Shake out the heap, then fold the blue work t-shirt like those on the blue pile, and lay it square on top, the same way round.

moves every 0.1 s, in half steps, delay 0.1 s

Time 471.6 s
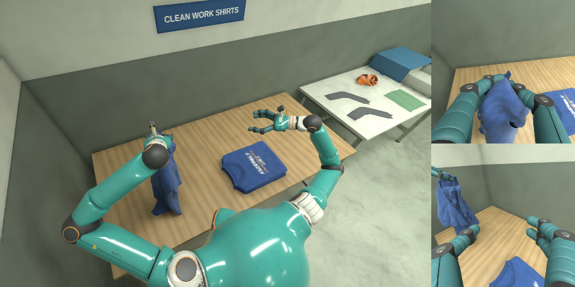C550 R550653415409527531532500595080t500451646i512548647m488548647e645697383 L451642380479553582597500525003t500512645i512495647m488489644e410650299

R501466492503488516500 L518418495520506503500
R503466492503488516500 L518418495520508505500
R503466492501490516500 L520418497520508505500
R501466492501490516500 L520418497520506503500
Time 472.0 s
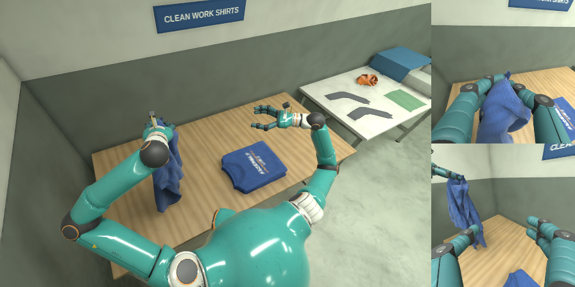C550 R550645414404515524524502597080t500451646i512548647m488548647e642700385 L455624380483539590598499519003t500512645i512495647m488490644e413645300

R501466492503488516500 L520418497520506503500
R502466494503488516500 L520418497522508505500
R502466494503490516500 L520420497522508505500
R501466492503490516500 L520418497520506503500
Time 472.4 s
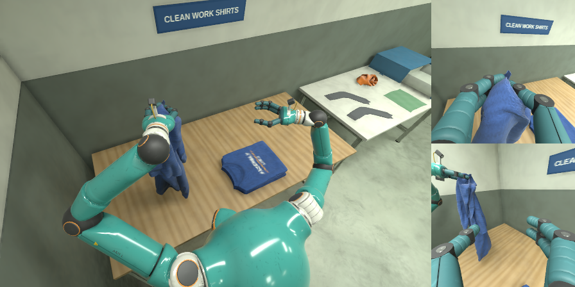C550 R550637412401503516516502599080t500451646i512548647m488548647e637702388 L459605379487524596599499514003t500512645i512495647m488490644e416640301

R501464492503488516500 L520418499520508503500
R501466492503488516500 L520418499522508505500
R501468492501490516500 L520422499522506505500
R501470492503490514500 L518428499518506503500m500514494
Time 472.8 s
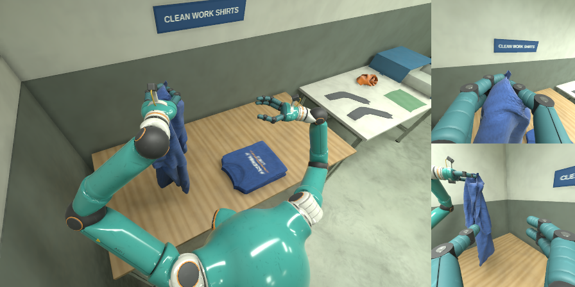C550 R551630410401491508507501600080t500451646i512548647m488548647e633703391 L464587379492509599600499508003t500512645i512495647m488490644e420634304

R502474494503492512500 L516438499516506503500
R500480496501494508500 L512454499512504501500
R500486496500496506500 L508470499508502501500
L502484500
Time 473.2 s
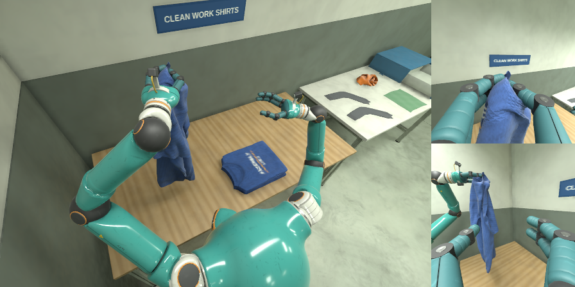C550 R551624409401484502502500600080t500451646i512548647m488548647e630703393 L467575379495498600600500505003t500512645i512495647m488490644e423631305

hold
L500500500502500500500
hold
hold
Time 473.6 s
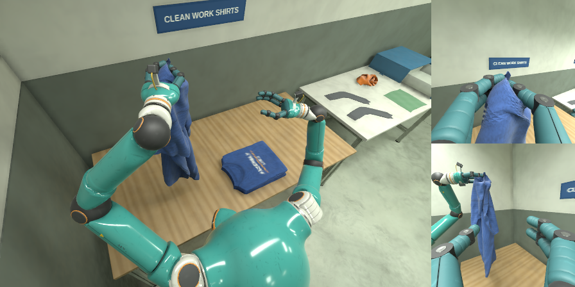C550 R551624409402483501501500600080t500451646i512548647m488548647e629703393 L467574379495497600600500505003t500512645i512495647m488490644e423631306

hold
hold
hold
hold
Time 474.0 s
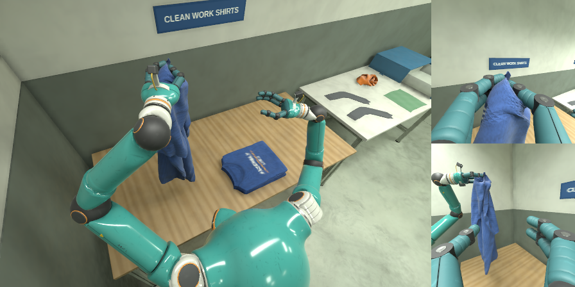C550 R551624409402483502502500600080t500451646i512548647m488548647e629703393 L467574379495496600600500505003t500512645i512495647m488490644e423631306

hold
hold
hold
hold
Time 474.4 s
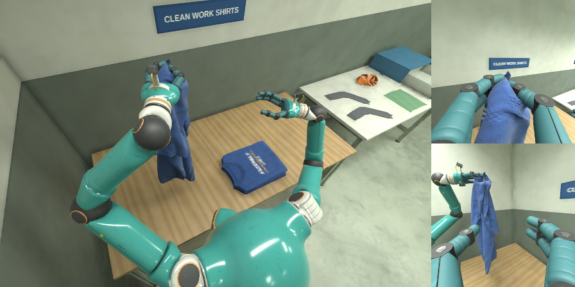C550 R551624409402483502502500600080t500451646i512548647m488548647e629703393 L467574379495497600600500505003t500512645i512495647m488490644e423631306

hold
hold
hold
hold
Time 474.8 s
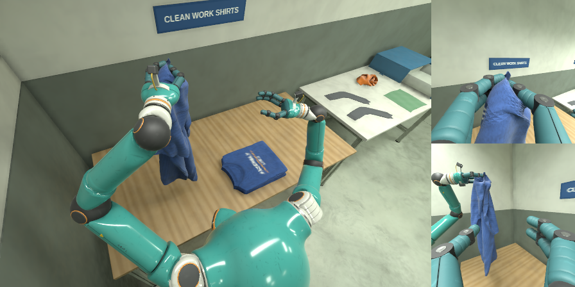C550 R551624409402483502502500600080t500451646i512548647m488548647e629703393 L467574379495497600600500505003t500512645i512495647m488490644e423631306

hold
hold
hold
hold
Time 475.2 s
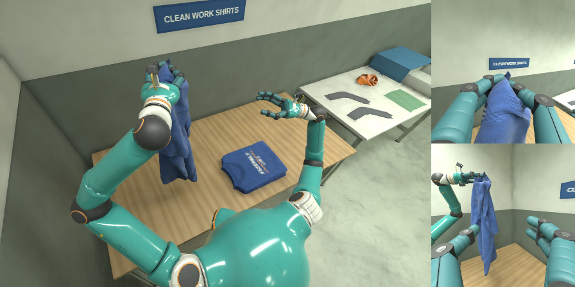C550 R551624409402483502502500600080t500451646i512548647m488548647e629703393 L467574379495497600600500505003t500512645i512495647m488490644e423631306

hold
hold
hold
hold
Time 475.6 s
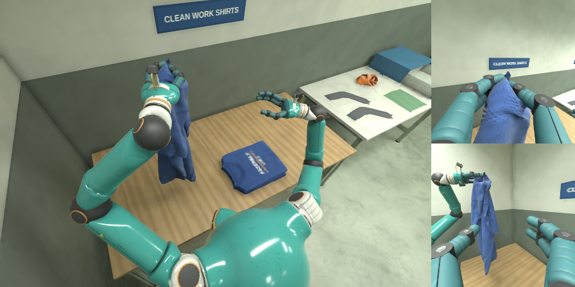C550 R551624409402483502502500600080t500451646i512548647m488548647e629703393 L467574379495497600600500505003t500512645i512495647m488490644e423631306

hold
hold
hold
hold
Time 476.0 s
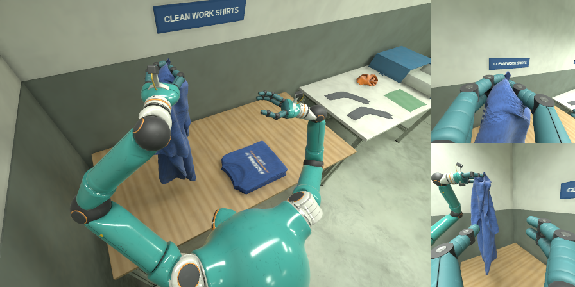C550 R551624409402483502502500600080t500451646i512548647m488548647e629703393 L467574379495497600600500505003t500512645i512495647m488490644e423631306

hold
hold
hold
hold
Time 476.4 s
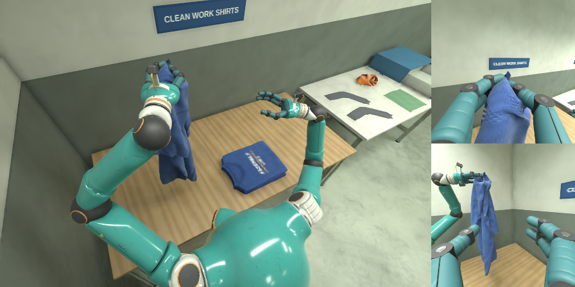C550 R551624409402483502502500600080t500451646i512548647m488548647e629703393 L467574379495497600600500505003t500512645i512495647m488490644e423631306

hold
hold
hold
hold
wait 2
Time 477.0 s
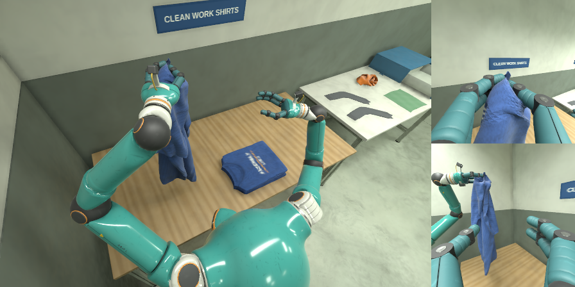C550 R551624409402483502502500600080t500451646i512548647m488548647e629703393 L467574379495497600600500505003t500512645i512495647m488490644e423631306

hold
hold
hold
hold
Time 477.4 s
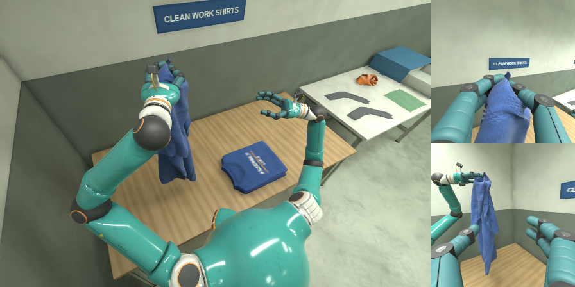C550 R551624409402483502502500600080t500451646i512548647m488548647e629703393 L467574379495497600600500505003t500512645i512495647m488490644e423631306

hold
R498500500500498500500
R490498499500496502500
R480494495500494502500
R465490490500492502500
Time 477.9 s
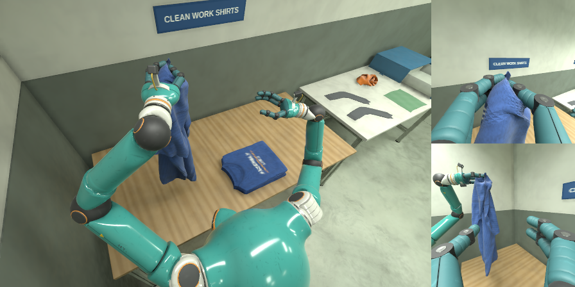C550 R549623408402482499499500600080t500451646i512548647m488548647e628703394 L467574379495497600600500505003t500512645i512495647m488490644e423631306

R451488487500490504500
R441486484498488504500
R435484482498484504500
R433482482498484506500
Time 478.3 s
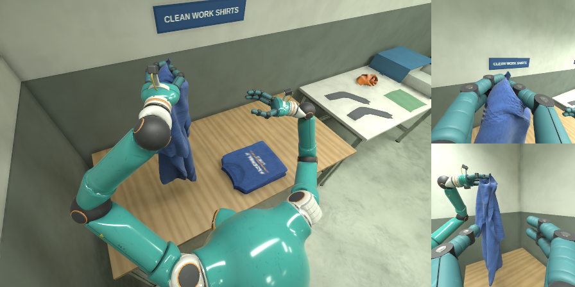C550 R536620405403479489489500599080t500451646i512548647m488548647e620700399 L467574379495497600600500505003t500512645i512495647m488490644e423631306

R433484482498484506500
R433484482500484506500
R433482482500484506500
R439484484498486504500
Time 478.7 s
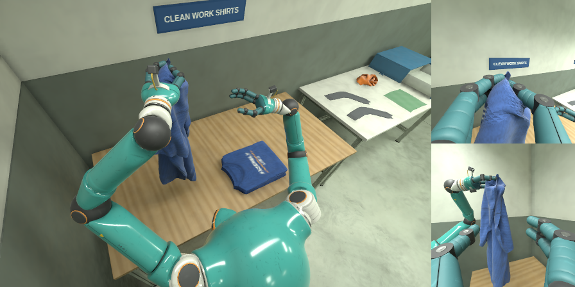C550 R521616401406475478477500597080t500451646i512548647m488548647e606698404 L467574379495497600600500505003t500512645i512495647m488490644e423631306

R447486487498488504500
R461490490500492504500
R473494492500494502500
R486498497
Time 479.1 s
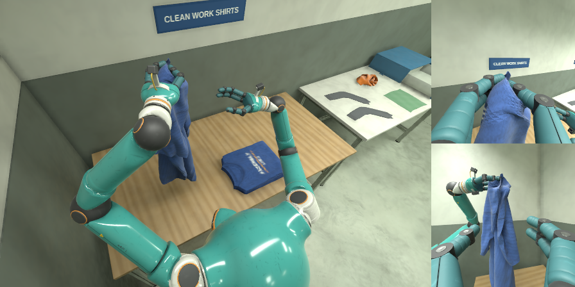C550 R512614398408473471470500595080t500451646i512548647m488548647e597696406 L467574379495497600600500505003t500512645i512495647m488490644e423631306

hold
hold
R502500500
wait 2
R496498494t500509500i500492500m500492500
R491498489500502498500t500513500i500489500m500489500
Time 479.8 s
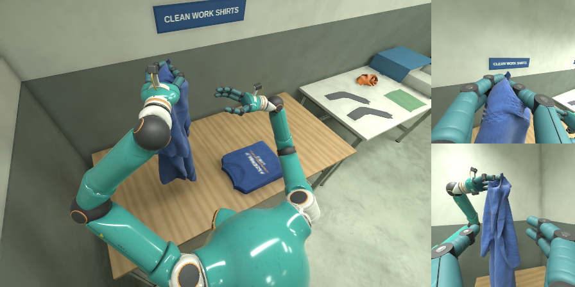C550 R511614398408473471470500595080t500451646i512548647m488548647e597696406 L467574379495497600600500505003t500512645i512495647m488490644e423631306

R485496481502504494500i500488500m500488500
R480494473503506492500t500511500i500488500m500488500
R474492468503508490500t500503500i500497500m500497500
R472492466503508488500t500508499i500494499m500494499
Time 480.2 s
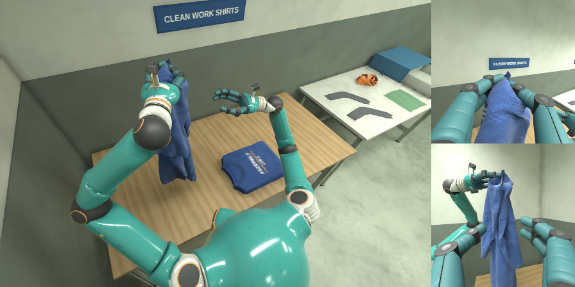C550 R507613393406477473473500596052t500465646i512534647m488534647e598689407 L467574379495497600600500505003t500512645i512495647m488490644e423631306

R472490464503508488500t500503500i500496500m500496500
R472490462501508488500t500505500i500495500m500495500
R470492462501508488500t500505499i500496499m500496499
R470492464503508490500t500517495i500488497m500488497
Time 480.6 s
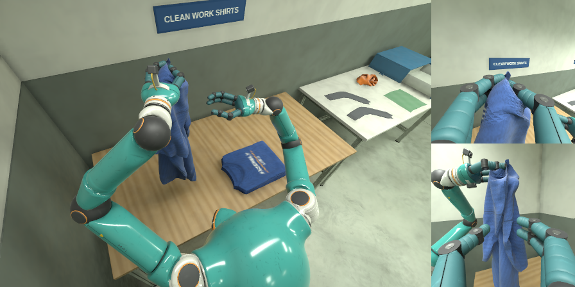C550 R500611386403487479478501598043t500470646i512530647m488530647e599678408 L467574379495497600600500505003t500512645i512495647m488490644e423631306

R474492468503506490500t500504499i500496499m500496499
R478494471503506490500t500496501i500501501m500501501
R483494477502504494500
R489496485500502496500
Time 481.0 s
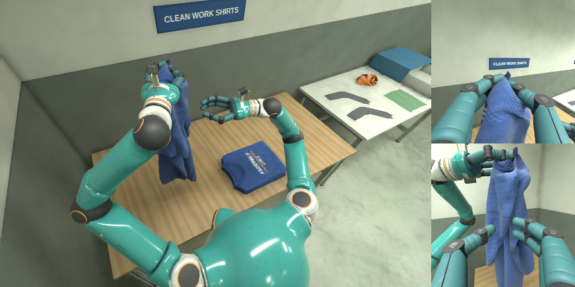C550 R495609379402495483483500599034t500475644i512526646m488526646e596669408 L467574379495497600600500505003t500512645i512495647m488490644e423631306

R496498492
R498500498
hold
hold
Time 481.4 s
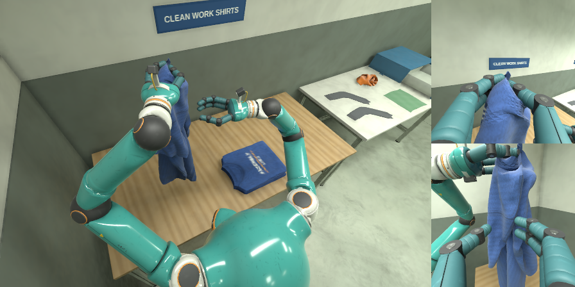C550 R493609377401496484484500599039t500471645i512527647m488527647e595668408 L467574379495497600600500505003t500512645i512495647m488490644e423631306

R496500500502496500500
R492500499502492498500
R488498499500488498500
R484498501500484498500
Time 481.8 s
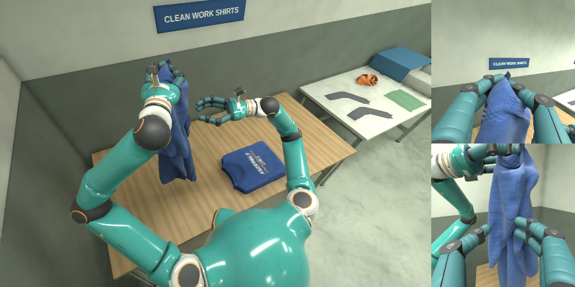C550 R492609377402497478478500598039t500471645i512527647m488527647e592668408 L467574379495497600600500505003t500512645i512495647m488490644e423631306

R482500503502478498500
R480498505502476498500
R481498509500476498500
R483498513500474500500
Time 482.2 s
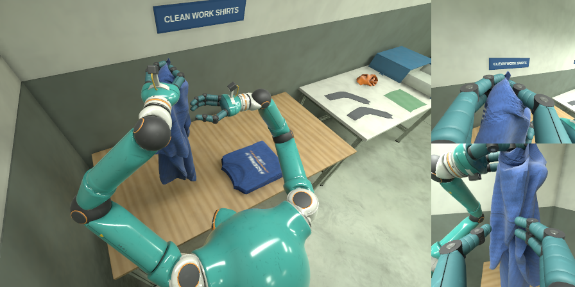C550 R488609378408499462462500592039t500471645i512528647m488528647e583671408 L467574379495497600600500505003t500512645i512495647m488490644e423631306

R483500513500474500500
R483500509500476500500
R482498501500476500500
R480500495500478500500
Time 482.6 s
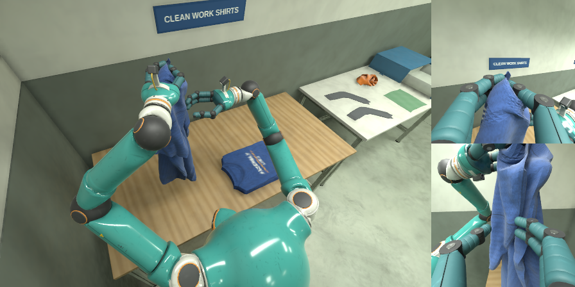C550 R484609379417498445445500583039t500471645i512528647m488528647e572673407 L467574379495497600600500505003t500512645i512495647m488490644e423631306

R481500489500480500500
R483500487500484500500
R487498489500488500500
R491500491500492500500
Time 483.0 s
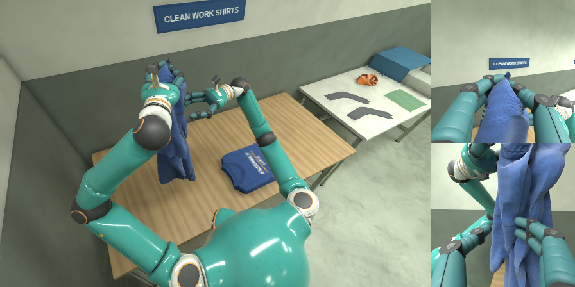C550 R481609377425498434434500575039t500471645i512528647m488528647e564672405 L467574379495497600600500505003t500512645i512495647m488490644e423631306

R496500494500494500500
hold
hold
hold
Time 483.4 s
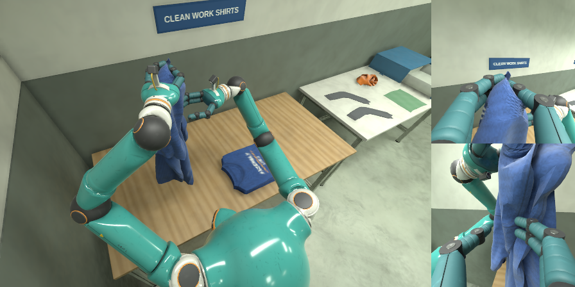C550 R480609376426498432432500574039t500471645i512528647m488528647e562672405 L467574379495497600600500505003t500512645i512495647m488490644e423631306

hold
hold
hold
hold
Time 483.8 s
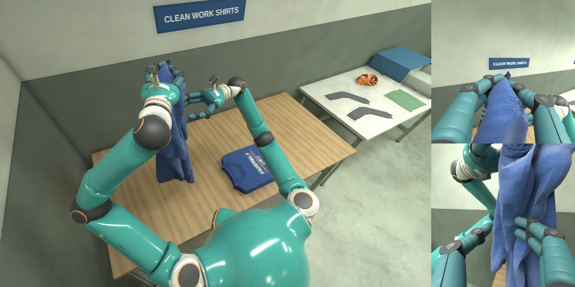C550 R480609376426498432432500574039t500471645i512528647m488528647e563672405 L467574379495497600600500505003t500512645i512495647m488490644e423631306

hold
hold
hold
hold
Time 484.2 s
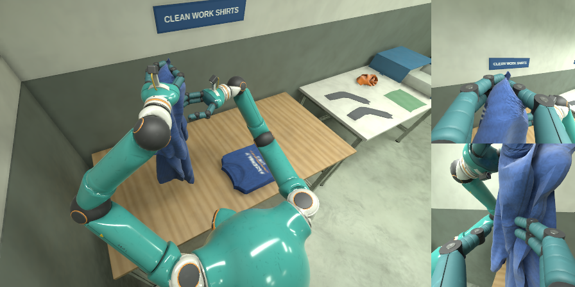C550 R480609376426498432432500574039t500471645i512528647m488528647e563672405 L467574379495497600600500505003t500512645i512495647m488490644e423631306

hold
hold
hold
hold
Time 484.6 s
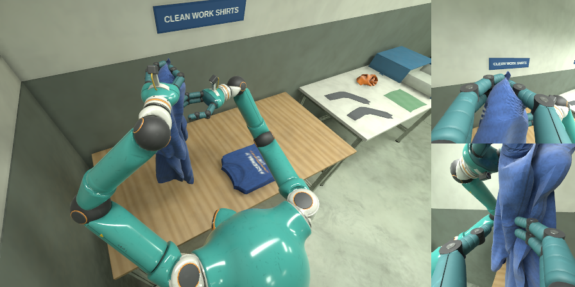C550 R480609376426498432432500574039t500471645i512528647m488528647e563672405 L467574379495497600600500505003t500512645i512495647m488490644e423631305

hold
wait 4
R500500500500502500500
R500500500500506500500
R500500498500508500500
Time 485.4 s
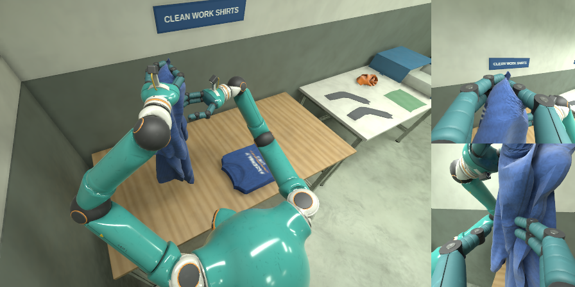C550 R480609376425498434434500575039t500471645i512528647m488528647e563672405 L467574379495497600600500505003t500512645i512495647m488490644e423631306

R500500496500514500500
R498502494500520500500
R496502494500524500500
R496500492500528500500
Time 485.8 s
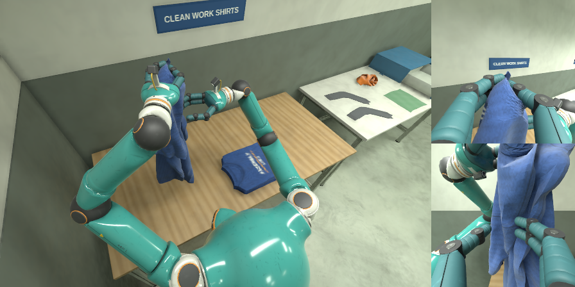C550 R479609375416498445445500584039t500471645i512528647m488528647e568672406 L467574379496497600600500504003t500512645i512495647m488490644e423631306

R496500492500530500500
R494500492500528500500
R492500495500528500500
R492500495500530500500
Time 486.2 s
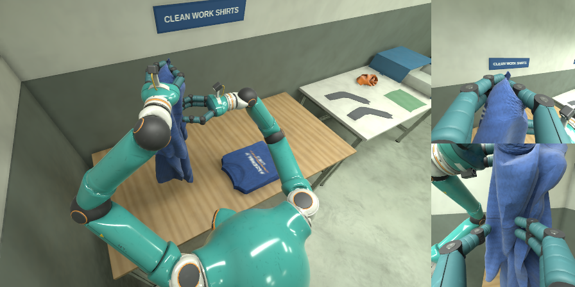C550 R477609375406499465465500594039t500471645i512528647m488528647e576668407 L467574379496497600600500504003t500512645i512495647m488490644e423631306

R492500495500530500500
R490498495500528500500
R490500495498526500500
R490500495498522500500
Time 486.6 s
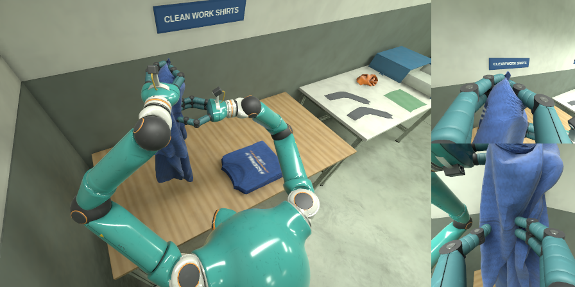C550 R475609374401499485485500599039t500471645i512528647m488528647e581661407 L467574379496496600600500504003t500512645i512495647m488490644e423631305

R492500497500516500500
R494498498500512500500
hold
hold
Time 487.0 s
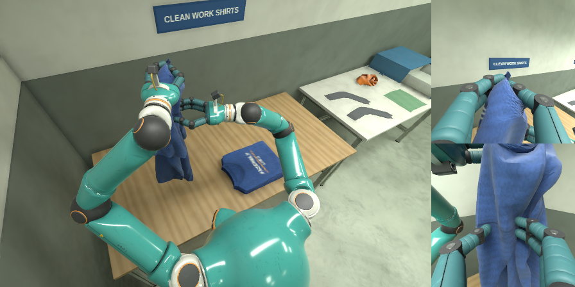C550 R474608374400499494494500600039t500471645i512528647m488528647e581658406 L467574379495497600600500505003t500512645i512495647m488490644e423631306

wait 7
Rt500501500i500499500m500499500
Rt500504500i500495500m500495500
hold
Rt500504500i500495500m500495500
Rt500504500i500495500m500495500
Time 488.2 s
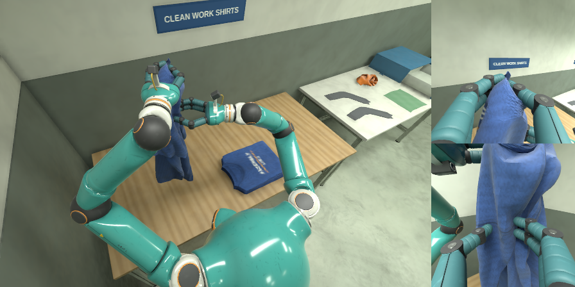C550 R474609374400499494494500600032t500475645i512524646m488524646e581658406 L467574379495497600600500505003t500512645i512495647m488490644e423631306

Rt500504500i500495500m500495500
Rt500504500i500495500m500495500
Rt500504500i500495500m500495500
Rt500504500i500495500m500495500
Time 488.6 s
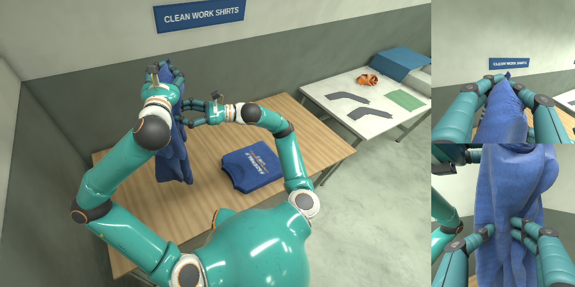C550 R474609374400499494494500600022t500479645i512518647m488518646e581658406 L467574379495497600600500505003t500512645i512495647m488490644e423631306

Rt500504500i500495500m500495500
Rt500504500i500495500m500495500
Rt500504500i500495500m500495500
Rt500504500i500495500m500495500
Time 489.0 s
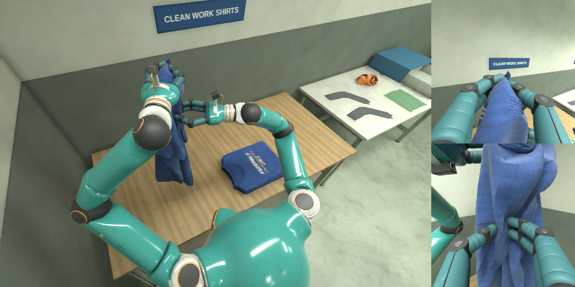C550 R474609374400499494494500600012t500484645i512513647m488513647e581658406 L467574379495497600600500505003t500512645i512495647m488490644e423631305

Rt500504500i500495500m500495500
Rt500504500i500494500m500495500
Rt500504501i500494500m500494500
Rt500504501i500494500m500494500
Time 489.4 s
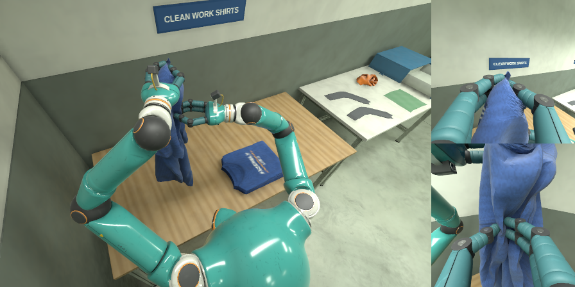C550 R474609374400499494494500600002t500488645i512508647m488508647e581658406 L467574379495497600600500505003t500512645i512495647m488490644e423631305

Rt500505500i500494500m500494500
Rt500507499i500494499m500494499
Rt500507497i500494497m500494497
Rt500518491i500486493m500485493
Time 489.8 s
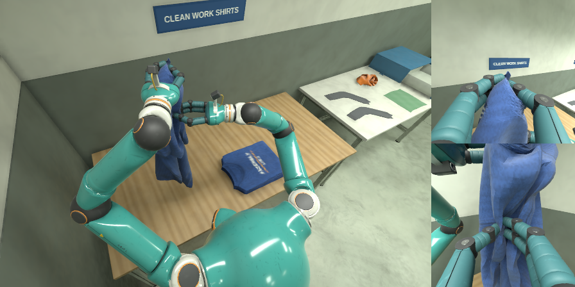C550 R474608374400499494494500600000t500489647i512505648m488505648e581658406 L467574379495497600600500505003t500512645i512495647m488490644e423631305

Rt500528484i500478488m500478488
Rt500531481i500475486m500475486
hold
hold
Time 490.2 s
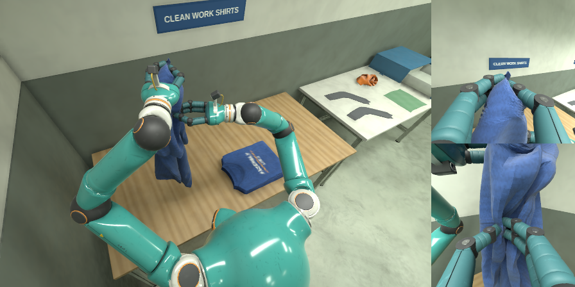C550 R474609374400499494494500600000t500491646i512504647m488504648e581658406 L467574379495497600600500505003t500512645i512495647m488490644e423631306

hold
hold
hold
hold
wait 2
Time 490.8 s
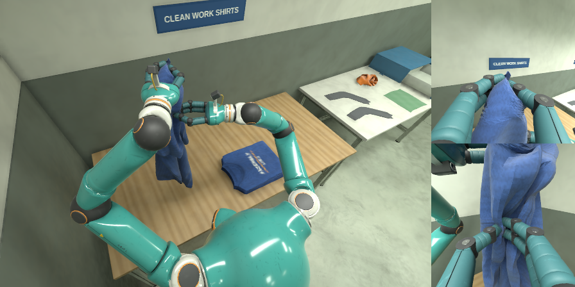C550 R474609374400499494494500600000t500491646i512504647m488504648e581658406 L467574379495497600600500505003t500512645i512495647m488490644e423631306

hold
hold
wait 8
R510498505500502500500
R521496511500504500500e524494502 L502500500498502500500
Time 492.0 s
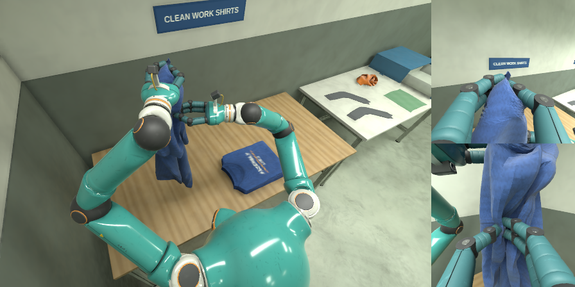C550 R474608374400499494494500600000t500491646i512504647m488504648e581658406 L467574379495497600600500505003t500512645i512495647m488490644e423631306

R533492516500506500500e534492502 L504502500
R541488521500508500500e540494499 L504504502498502500500
R550482525500510500500 L504504500
R552478529500512500500 L504508502498502500500
